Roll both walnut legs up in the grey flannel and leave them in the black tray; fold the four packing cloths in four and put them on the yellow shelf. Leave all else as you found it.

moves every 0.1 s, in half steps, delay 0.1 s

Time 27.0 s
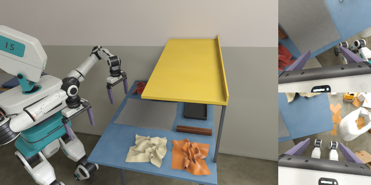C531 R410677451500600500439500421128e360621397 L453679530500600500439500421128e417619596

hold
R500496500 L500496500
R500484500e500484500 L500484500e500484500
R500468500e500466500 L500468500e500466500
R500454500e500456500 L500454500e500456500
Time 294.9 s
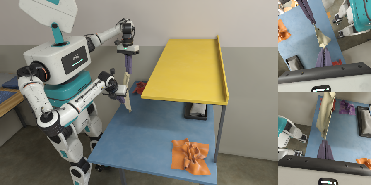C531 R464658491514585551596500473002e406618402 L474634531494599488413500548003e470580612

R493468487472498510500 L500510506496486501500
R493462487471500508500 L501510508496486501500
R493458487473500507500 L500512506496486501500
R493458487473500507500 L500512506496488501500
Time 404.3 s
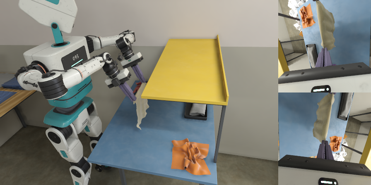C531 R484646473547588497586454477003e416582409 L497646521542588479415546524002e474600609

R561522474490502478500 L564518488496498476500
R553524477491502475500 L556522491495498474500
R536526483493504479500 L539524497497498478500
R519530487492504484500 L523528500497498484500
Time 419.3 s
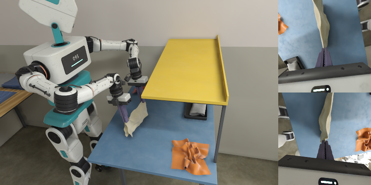C531 R467680471516598490586482452002e422599413 L492680518515599491414517549002e477612599

R490484489492526490500 L529484462491524486500
R494492489492524490500 L529492460492524488500
R496500489490524491500 L531500455492524490500
R497504486491524493500 L531504449490524491500
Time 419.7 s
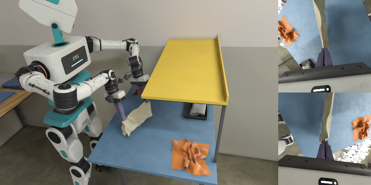C531 R464676469521596481573472438002e422597413 L499676510521596482427528562002e478611596

R497506486491524493500 L531506445489526493500e506504475
R497508486491526493500 L533508444491526493500e506502475
R496510489491526493500 L529510450490524491500
R497512491491524493500 L522512459488522491500
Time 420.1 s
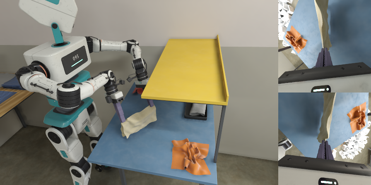C531 R464677466522593471558463428002e424598417 L506677498522593472441535573002e479612591

R498514494492518494500 L514514474491520493500
R497518499492514494500 L506516487492514494500
R496524501494508496500 L499524498494508496500
R496530506497502497500 L496530506494502496500
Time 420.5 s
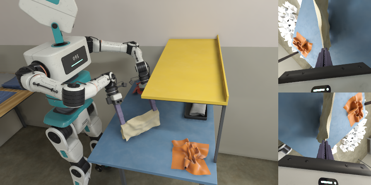C531 R463680465522590461545456423002e427601421 L509680491522590463454543578002e478614590

R495532510497500499500e508514516 L493532509
R492534513497500499500e509514520 L492534513497500499500
R490534520 L488534521
R484536527 L485536529
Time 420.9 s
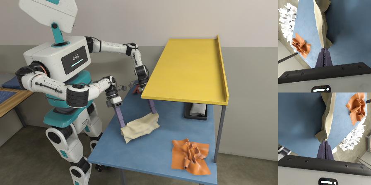C531 R462687467523588459544453423002e429604425 L508687493524589460456546577002e477618593

R480534534 L482536534
R479534537 L479534537
R479532537 L478534535
R480532534 L480532534
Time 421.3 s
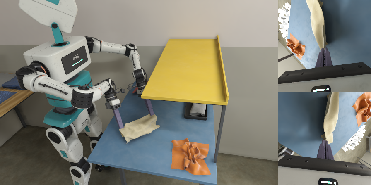C531 R458694474523588459544453423002e431611431 L504694500524588460456547577002e474621600

R480532534 L480532534
R480530534 L480530534
R480528534 L482528534
R483526531 L481526532
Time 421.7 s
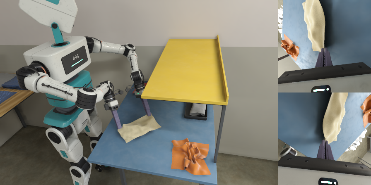C531 R454701481523588459544453423002e432617439 L500701508524588460456547577002e470623606

R484520527 L484520527
R486514522 L487516524
R490510518 L490510518
R491508516 L491508516
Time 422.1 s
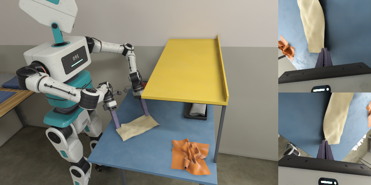C531 R450706487523588459544453423002e432621444 L496705513524588460456547577002e467623611

R493506511 L493506509
R496502506 L498502505
R499500503 L499500503
hold
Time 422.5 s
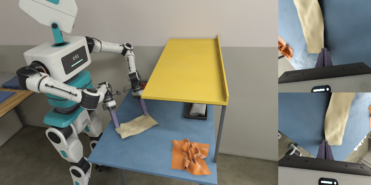C531 R449707490523588459544453423002e432623446 L495707516524588460456547577002e466623613

hold
hold
R500500500500500500520 L500500500500500500520
hold
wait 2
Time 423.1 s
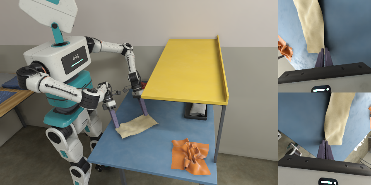C531 R449707490523588459544453423002e432623447 L495707516524589460456546577015e466623614

hold
hold
hold
hold
